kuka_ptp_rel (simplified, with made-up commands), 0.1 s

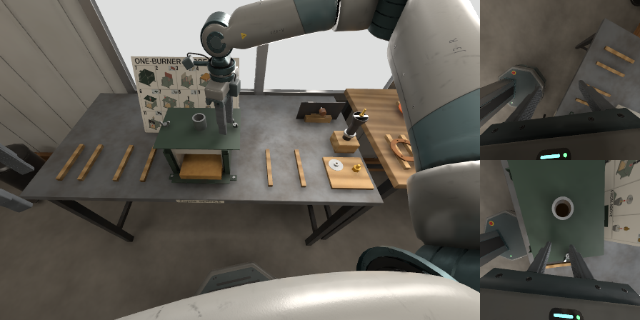R joints 108 21 -109 100 -75 75 13, 587 -54 924, -1 0 -100, 88 -48 -1, 46. L joints 103 79 -86 130 103 -101 -17, 412 414 986, 0 0 -100, 94 35 0, 96. Torso joints 631. Base. Camera 127 -11 1348, 59 -12 -80, -19 -98 0

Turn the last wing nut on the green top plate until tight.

R: PTP_REL {A1 0.36, A2 1.47, A3 -0.26, A4 1.73, A5 -0.29, A6 -0.13, A7 0.22}
R: GRIP(46.6)
